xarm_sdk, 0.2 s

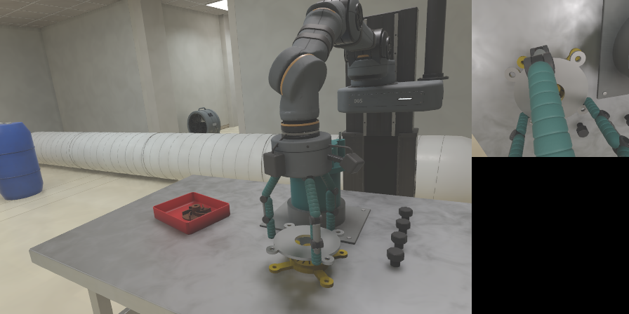R 711 -2 808, -1 0 -100, -82 -57 1, 117. Camera 1204 192 1104, -81 -54 -23, -54 84 -9
arm.set_servo_cartesian([711.0, -2.4, 807.6, 179.7, 0.4, -55.1])
arm.set_gripper_position(780)

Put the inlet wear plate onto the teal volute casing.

arm.set_servo_cartesian([708.6, -2.6, 857.8, 179.8, 0.4, -55.6])
arm.set_gripper_position(717)
